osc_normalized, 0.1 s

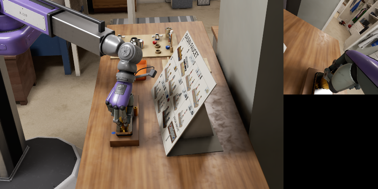R 635 -475 83, 0 0 -100, -27 -96 0, 0, tips 30 52 111, 24 59 122, 5 65 122, -8 29 64, -17 31 57. Camera 832 -1480 824, -11 84 -53, 99 11 -4

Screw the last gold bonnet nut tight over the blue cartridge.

[0.005, 0.000, 0.000, 0.000, 0.000, 0.000, 1.00, -0.006, -0.043, 0.027, 0.005, 0.054, 0.022, 0.005, 0.038, 0.019, 0.003, -0.003, 0.021, -0.006, 0.000, 0.009]
